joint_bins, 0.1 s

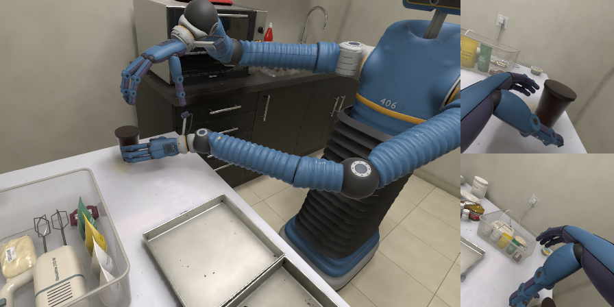R joints 90 44 -64 92 -125 69 -133, 919 -240 311, 24 15 -96, 97 2 24, 116, tips 15 -27 139, 23 111 142, 6 111 142, -11 112 137. L joints 74 -9 -81 56 -10 -37 149, 927 -431 68, 40 -84 -37, -92 -37 -16, 108, tips 15 20 141, 23 -103 142, 6 -103 142, -10 -104 137. Torso joints 268. Camera 1140 317 570, -53 -63 -57, -80 59 10

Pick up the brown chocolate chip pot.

128 128 128 128 128 128 128 255 128 128 128 128 128 128 128 128 128 128 128 128 129 122 128 117 126 133 131 202 128 127 130 128 131 128 128 131 128 128 131 128 128
